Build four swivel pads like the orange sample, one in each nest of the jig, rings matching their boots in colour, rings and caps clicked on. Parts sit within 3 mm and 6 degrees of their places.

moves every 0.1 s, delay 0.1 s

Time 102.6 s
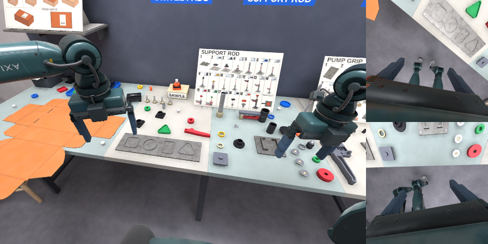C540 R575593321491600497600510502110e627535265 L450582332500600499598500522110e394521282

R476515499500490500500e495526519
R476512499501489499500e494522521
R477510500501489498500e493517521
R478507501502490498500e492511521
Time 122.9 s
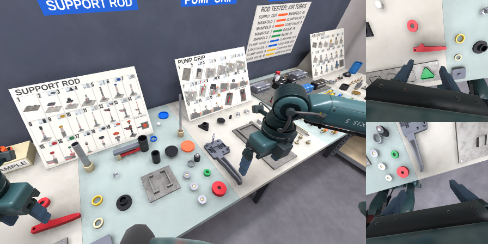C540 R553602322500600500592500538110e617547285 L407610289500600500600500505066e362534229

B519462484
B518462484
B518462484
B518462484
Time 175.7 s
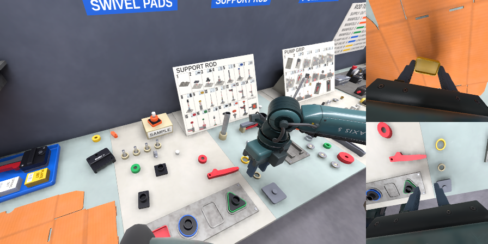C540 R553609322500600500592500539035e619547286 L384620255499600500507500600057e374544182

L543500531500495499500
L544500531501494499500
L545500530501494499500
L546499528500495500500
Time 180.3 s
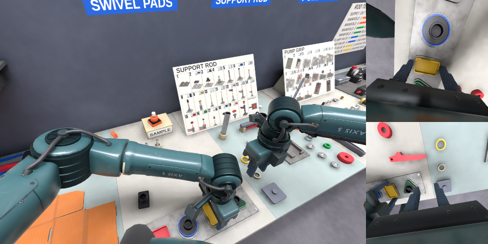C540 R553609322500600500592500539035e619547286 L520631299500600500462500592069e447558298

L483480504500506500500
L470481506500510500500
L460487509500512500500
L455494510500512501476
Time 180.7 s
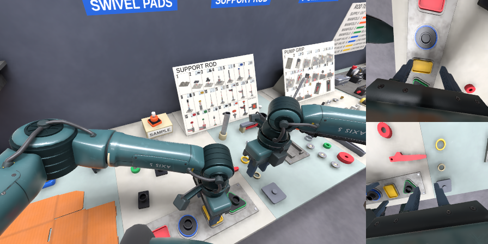C540 R553609322500600500592500539035e619547286 L513623301500600500470500595069e439554299

L453498510500512501500
L453499510500513500500
L453501510500513500500
L453502510500512501500
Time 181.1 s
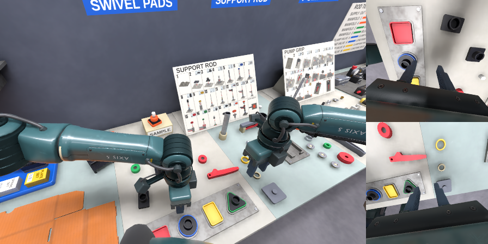C540 R553609322500600500592500539035e619547286 L492622306500600500489500599046e419550297

L455503509500512501500
L458504509500512500500
L467504507500509500500
L479503504499505500500
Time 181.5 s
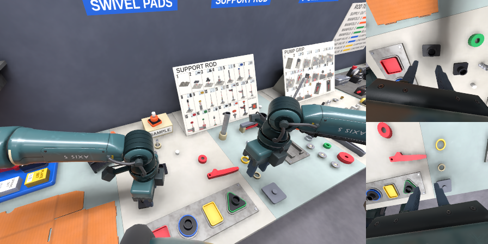C540 R553609322500600500592500539035e619547286 L471623311500600501509499600045e400547289

L490502502
L497501501500500501500
L500500500
hold
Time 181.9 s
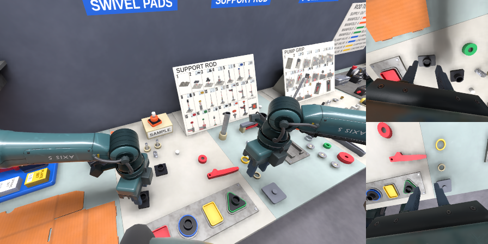C540 R553609322500600500592500539035e619547286 L467624311500600500512500599045e399547287

L500501500
L501509500
L502518500500501500500
L501518500
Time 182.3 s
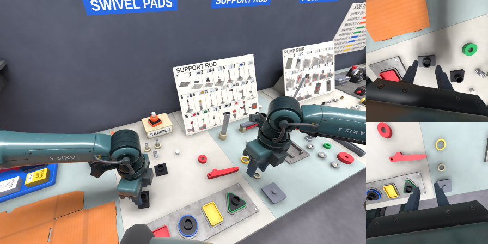C540 R553609322500600500592500539035e619547286 L467625311500600500512500599045e399548288

L500513500
L500507500
L500502500
hold
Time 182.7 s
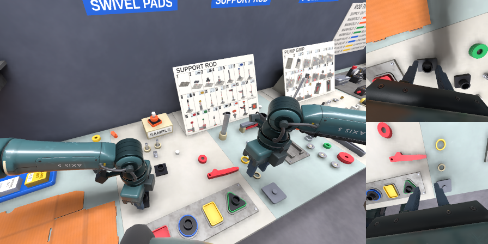C540 R553609322500600500592500539035e619547286 L467631311500600500513500599045e400551288

L500500500500500500470
hold
hold
hold
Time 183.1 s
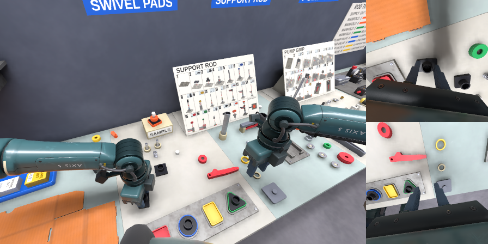C540 R553609322500600500592500539035e619547286 L467631311500600500513500599030e400551288

hold
hold
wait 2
L503489499500499500500
L508479498500498500500
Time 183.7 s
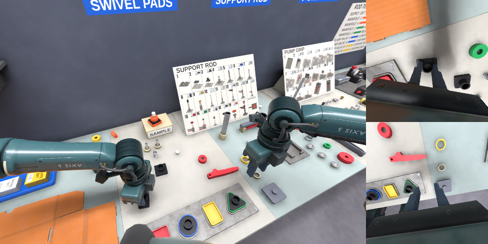C540 R553609322500600500592500539035e619547286 L467631311500600500513500599024e400551288

L521475495500496500500
L534477491500495500500
L543482489500494500500e532493517
L547489487500494499500e539497517
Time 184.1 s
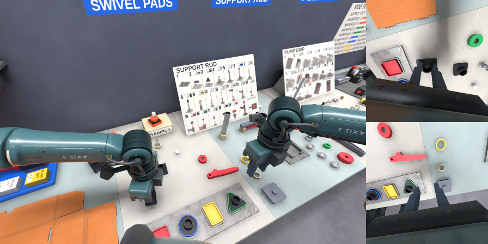C540 R553609322500600500592500539035e619547286 L478620308500600500507500600024e409547293

L548495488500494499500
L548499488500494500500
L547503488500494500500
L544506488500495499500
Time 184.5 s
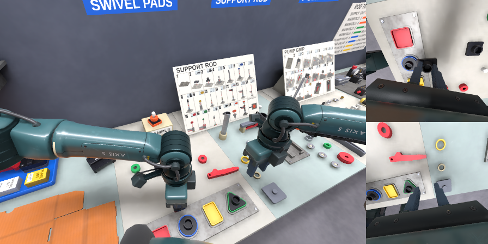C540 R553609322500600500592500539035e619547286 L500619302499600500497500600024e429549299

L534507491500496499500
L521506494
L510503497
hold
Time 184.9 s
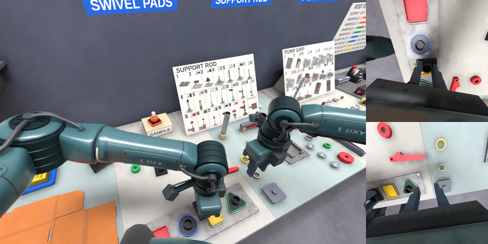C540 R553609322500600500592500539035e619547286 L512621299500600500492500600024e439551299

hold
hold
L507502501500499503500
L515504502500499505500
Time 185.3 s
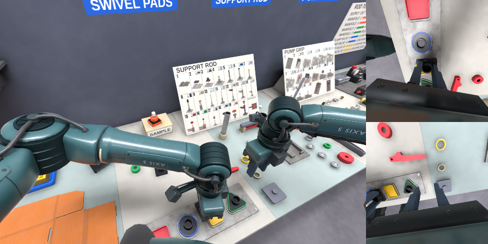C540 R553609322500600500592500539035e619547286 L514621299499600500492500600024e441551299

L517507501500500504500
L514509501
L508510501
L503510500
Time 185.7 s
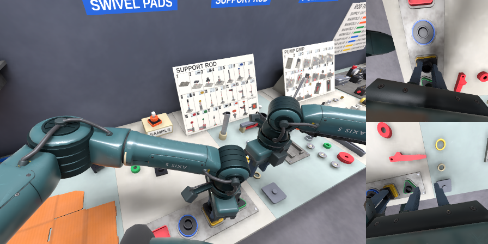C540 R553609322500600500592500539035e619547286 L520625299495600500492500600024e449553298

L500509500
L500508500
L500505500
hold
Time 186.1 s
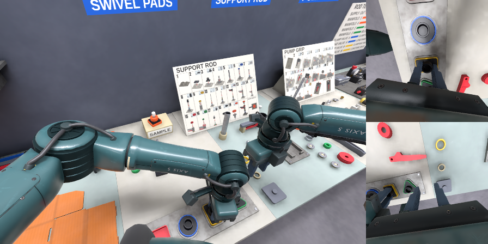C540 R553609322500600500592500539035e619547286 L520628299495600500492500600024e450555298

hold
L500502500500500500512
hold
hold
hold
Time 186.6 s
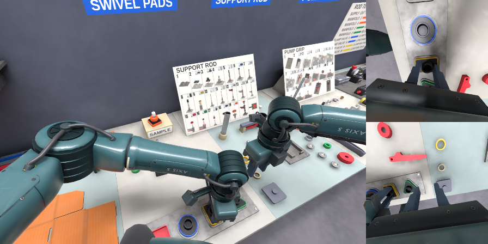C540 R553609322500600500592500539035e619547286 L520629299496600500492500600036e449555298

L499495500
L499487501500501500500
L492482507500504500500
L481483518500508500500
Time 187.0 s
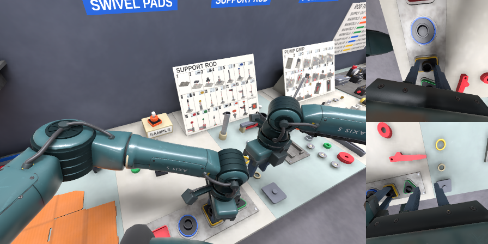C540 R553609322500600500592500539035e619547286 L519625300496600500494500600036e447552299

L471488527499511499500
L465494531499513499500
L463499533500514499508
L463502534500514499500
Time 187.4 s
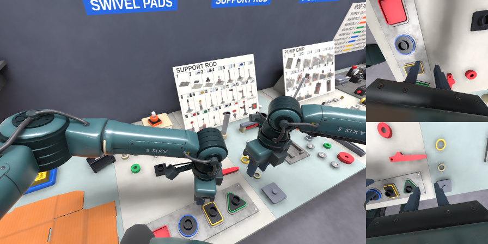C540 R553609322500600500592500539035e619547286 L508621310497600500508500600036e438549299

L463503534500514499500
L463504534500514499500
L464505533500514500500
L465505531499513500500
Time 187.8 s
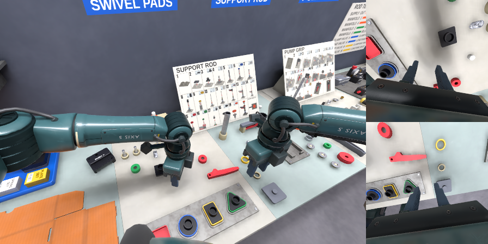C540 R553609322500600500592500539035e619547286 L492622325499600500530500596044e425549298

L470504527499511499500
L478503520500508499500
L488502511501504500500
hold
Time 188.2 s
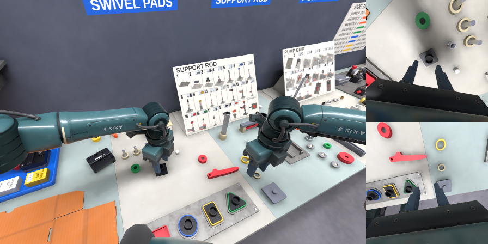C540 R553609322500600500592500539035e619547286 L479624338500600500545500589044e419550296

hold
L500500500
hold
L500505500
L501514501499501500500
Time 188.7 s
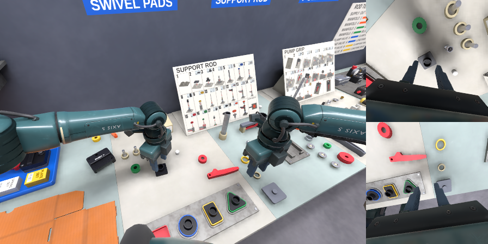C540 R553609322500600500592500539035e619547286 L478624338500600500546500589044e419550296

L501519501
L501516500
L500510500
hold
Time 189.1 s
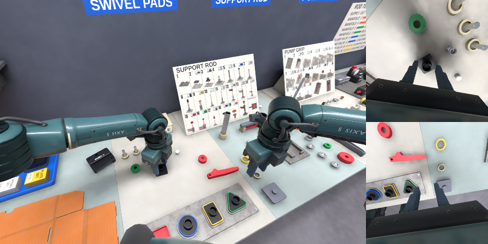C540 R553609322500600500592500539035e619547286 L478631339500600499546501589044e421554296

hold
L501499500500500500470
hold
L500500500
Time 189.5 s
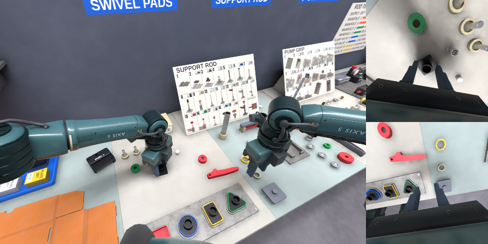C540 R553609322500600500592500539035e619547286 L478631339500600499547501589036e421554296

hold
hold
hold
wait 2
L500489496500499500500
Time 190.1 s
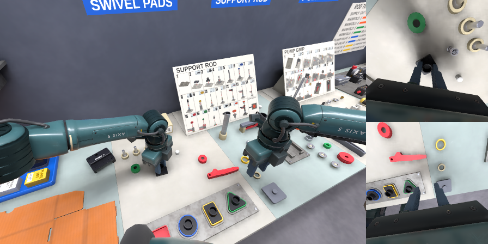C540 R553609322500600500592500539035e619547286 L478631339500600499546501589024e421554296

L500478490
L499473476501498500500
L499475461500497500500
L498483451500496500500
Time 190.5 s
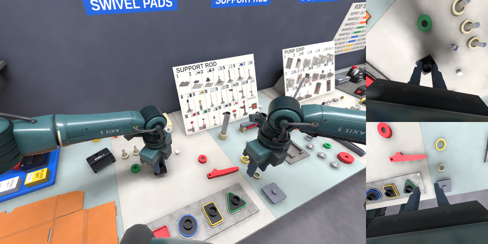C540 R553609322500600500592500539035e619547286 L478622331500600501544500590024e413547295

L498492448500496500500
L498498447499497500500
L499501446499497500500
L499504446500496500500
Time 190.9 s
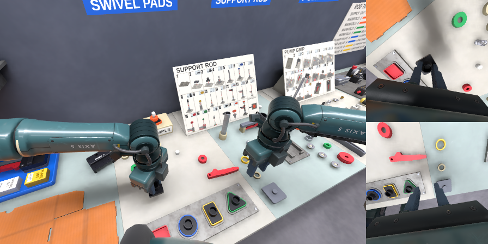C540 R553609322500600500592500539035e619547286 L477619308500600501540499592024e405546291

L498506449500497500500
L499506461499498499500
L499505475
L500503487499499500500e502499501
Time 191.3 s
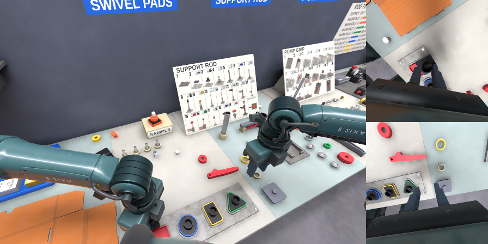C540 R553609322500600500592500539035e619547286 L476621290500600501536499593024e403548290

Le503496502
hold
hold
L507502497500501500500
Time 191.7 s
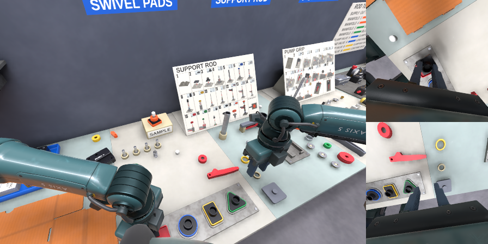C540 R553609322500600500592500539035e619547286 L476621286500600500535500594024e403548290

L515504495500502500500
L517507495
L515510495
L508510497
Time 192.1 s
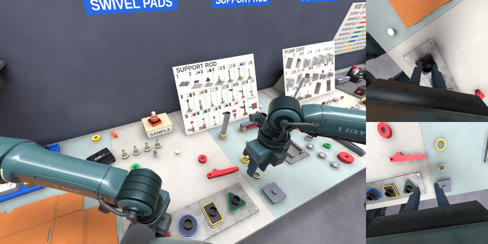C540 R553609322500600500592500539035e619547286 L482624284500600500537500593024e410551293

L502509499
L500509500
L500508500
L500505500
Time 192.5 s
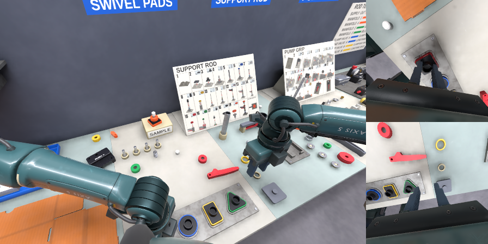C540 R553609322500600500592500539035e619547286 L483627284500600500536500593024e411553293

hold
hold
L500502500501500500512
hold
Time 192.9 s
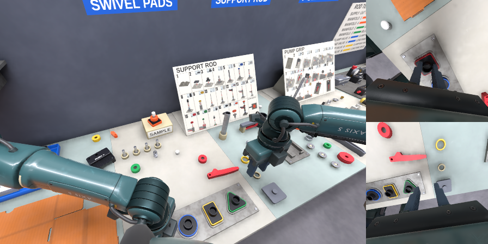C540 R553609322500600500592500539035e619547286 L483628284500600500537500593024e411553293

hold
hold
L500495501
L500487502
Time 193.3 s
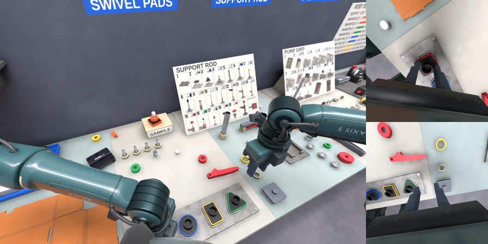C540 R553609322500600500592500539035e619547286 L483628284500600500537500593036e411554293

L495481509500501500500
L486479522
L479483534500501500500
L475490540500502500500
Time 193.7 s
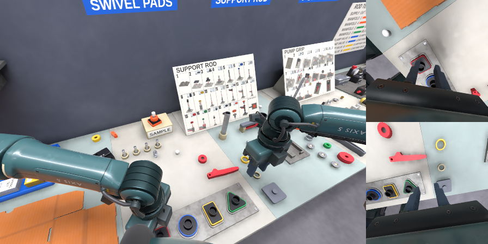C540 R553609322500600500592500539035e619547286 L479620291500600501538499593036e407548292

L473495543500502500492
L473496545500502500500
L473497545500502501500
L473498544500502501500
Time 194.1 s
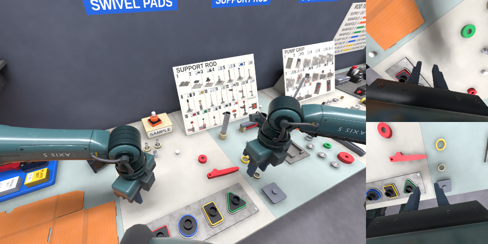C540 R553609322500600500592500539035e619547286 L468618310500600500541500591028e399544288

L473499544500502500500
L473500544501502500500
L473502544501502500500
L473503544500502500500
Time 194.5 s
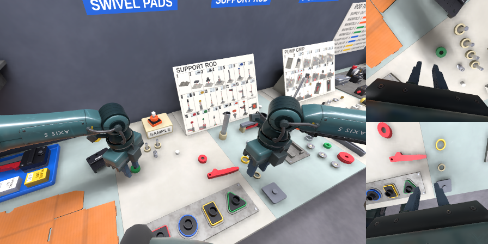C540 R553609322500600500592500539035e619547286 L454618333500600500544500590028e397544287

L474503543500502500500
L474503542
L478502535501502500500
L485501525
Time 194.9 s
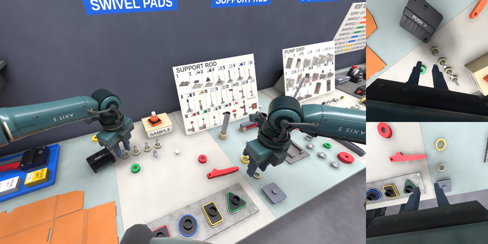C540 R553609322500600500592500539035e619547286 L444619351501600500546500589028e402547290

L492501515
L497501506
hold
hold
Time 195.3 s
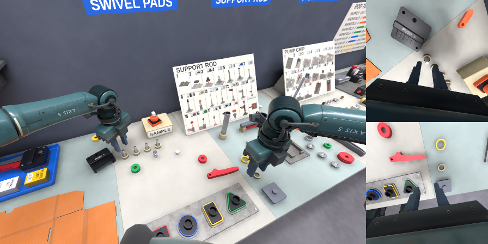C540 R553609322500600500592500539035e619547286 L441619355501600501546499589028e405547291

L501512500500500501500
L501523500
L501523500
L500515500
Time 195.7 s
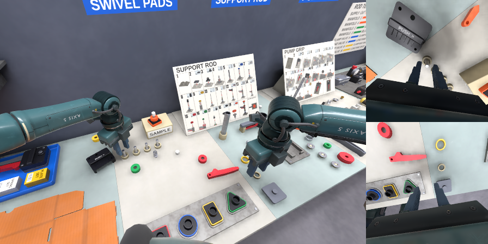C540 R553609322500600500592500539035e619547286 L442627355500600500546500589028e406551291

L500508500500500500500
hold
L500500500
L500499500500500500472
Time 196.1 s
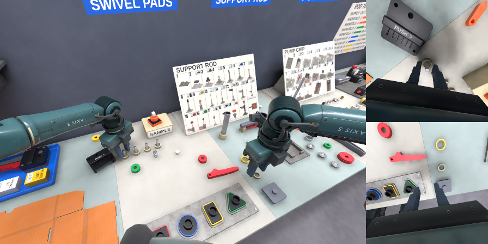C540 R553609322500600500592500539035e619547286 L442629355500600500546500589028e407552291

hold
L500500500
hold
hold
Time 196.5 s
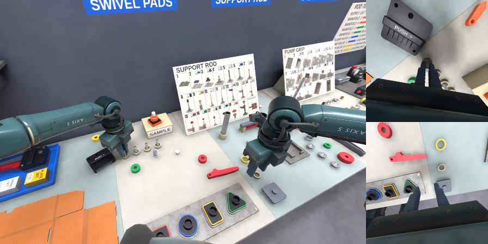C540 R553609322500600500592500539035e619547286 L442629355500600500546500589009e407552291

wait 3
L500492499
L502482497500502500500
L508475489500507500500
L514474478500511500500e487480496
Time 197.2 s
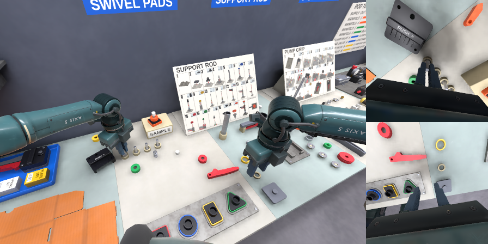C540 R553609322500600500592500539035e619547286 L443624353500600501549500587008e404548291

L520480467499514500500
L524488461499515500500
L526494458499515500500
L527498457499515500500
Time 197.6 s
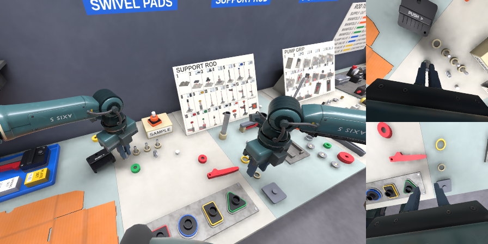C540 R553609322500600500592500539035e619547286 L452616338500600501566500575008e398543288

L527500457500516500500
L527500457500516500500
L527499457499516500500
L527499458499515500500
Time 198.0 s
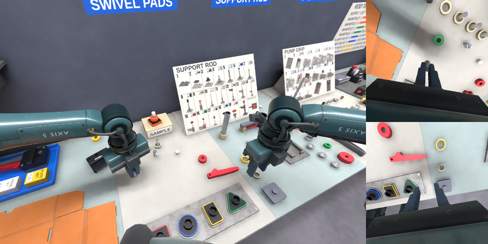C540 R553609322500600500592500539035e619547286 L463615319499600501582500557008e398542288

L528500458499515500500
L527500457500516500500
L526500458500515500500
L524500462499514500500e518500510
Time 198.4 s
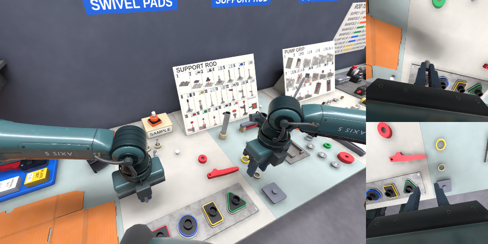C540 R553609322500600500592500539035e619547286 L475615300499600501594500535008e404543291

L519500471499510500500e517498509
L512500481500506500500
L506499491
L502499498
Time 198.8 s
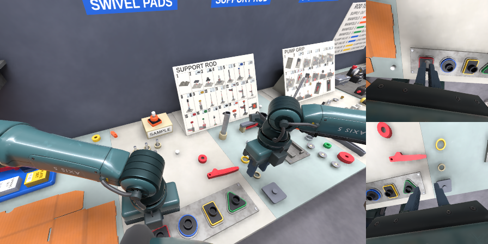C540 R553609322500600500592500539035e619547286 L482615288499600500597501522008e410542294

hold
hold
hold
hold
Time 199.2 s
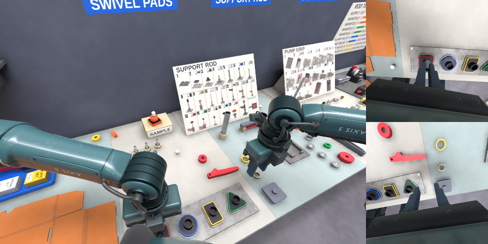C540 R553609322500600500592500539035e619547286 L482615288499600500597501522008e410542294

L501504492500501499500
L503508486
L502511489
L501513495499500500500
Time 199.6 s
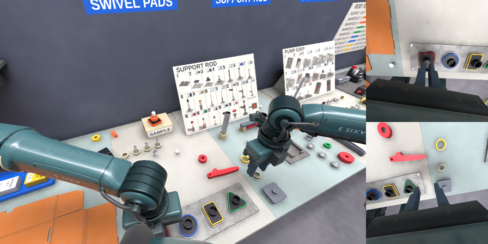C540 R553609322500600500592500539035e619547286 L483618284500600500598500522008e411544294

L500512499
L500510500
L500509499
L500508500
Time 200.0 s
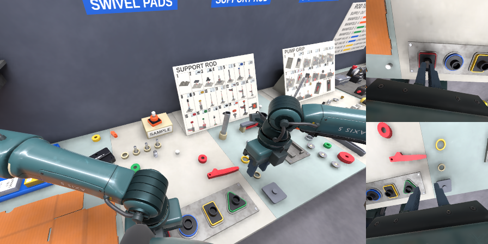C540 R553609322500600500592500539035e619547286 L483622284500600499598500522008e411547294

L500505500
hold
hold
L500504500500500500512
hold
